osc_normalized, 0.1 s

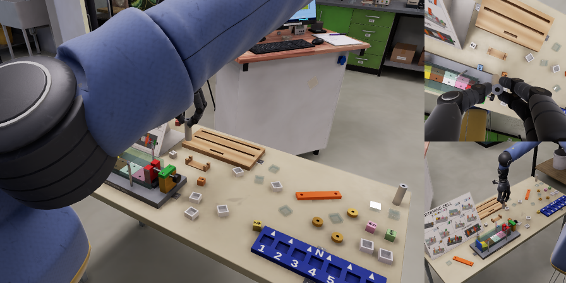R 698 -161 236, 1 -4 -100, 5 -100 4, 10, tips 0 -16 176, 15 16 177, -15 15 177. Base. Camera -160 -498 727, 81 24 -53, 29 -96 2

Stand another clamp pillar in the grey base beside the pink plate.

[-0.027, 0.165, -0.008, 0.000, 0.008, 0.040, 1.00, 0.000, 0.000, 0.000, 0.000, 0.000, 0.000, 0.000, 0.000, 0.000, 0.000, 0.000, 0.000]
